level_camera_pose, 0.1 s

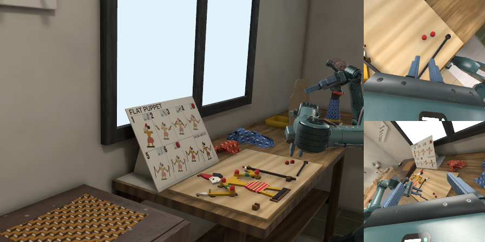R 585 195 1664, -90 29 -33, -20 40 89, 110. L 461 428 1436, 3 88 47, 100 -1 -4, 24. Base. Camera 514, 1 22 98, 100 -4 0
R646549666410529467480540589110 L615607609503588547600499496024 B500500500

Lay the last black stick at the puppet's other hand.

L621609612516581556597498474024
